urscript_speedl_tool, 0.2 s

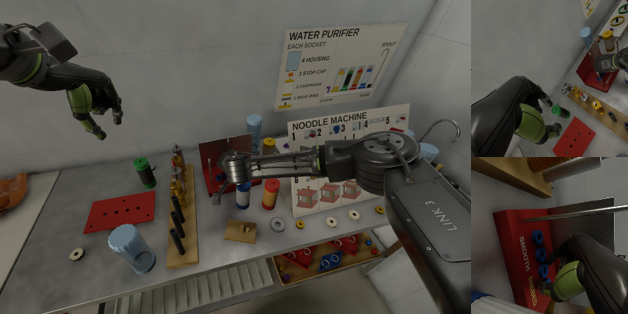R 3 541 491, 39 82 41, -72 0 69, 18, tips 14 23 124, 16 68 125, 6 44 66, -10 42 59, -22 40 53. L -244 225 325, 0 100 1, -20 1 -98, 19, tips 15 -23 125, 15 -70 125, 6 -43 75, -10 -40 66, -22 -39 59. Base. Head 2 43. Camera 1403, 0 69 72, 100 0 0

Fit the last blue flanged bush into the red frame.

speedl(in_tool([0.000, 0.000, 0.000, 0.00, 0.00, 0.00]), a=5) # right
rq_move(194) # right
set_thumb([0.000, 0.000, 0.000]) # right
set_index([-0.002, 0.012, 0.000]) # right
set_middle([0.000, -0.004, 0.016]) # right
set_ring([0.000, -0.001, 0.010]) # right
set_little([0.002, -0.004, 0.007]) # right
speedl(in_tool([0.000, 0.000, 0.000, 0.00, 0.00, 0.00]), a=5) # left
rq_move(205) # left
set_thumb([0.000, 0.000, 0.000]) # left
set_index([0.000, 0.000, 0.000]) # left
set_middle([0.000, 0.000, 0.000]) # left
set_ring([0.000, 0.000, 0.000]) # left
set_little([0.000, 0.000, 0.000]) # left
set_base([0.000, 0.000, 0.00])
set_head([0.00, 0.00])
